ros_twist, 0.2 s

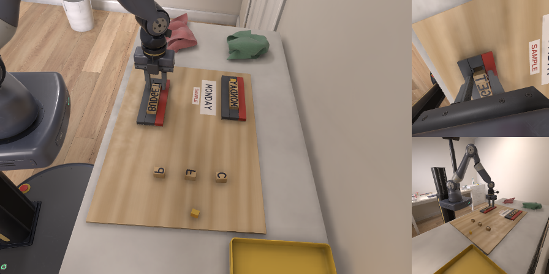R 419 175 40, 0 0 -100, 98 -18 0, 38. Camera 414 -495 647, 17 59 -79, 98 -15 10

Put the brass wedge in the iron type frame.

twist: {linear: {x: -0.001, y: -0.005, z: 0.081}, angular: {x: -0.01, y: 0.01, z: 0.00}}
gripper: {position: 0.030}
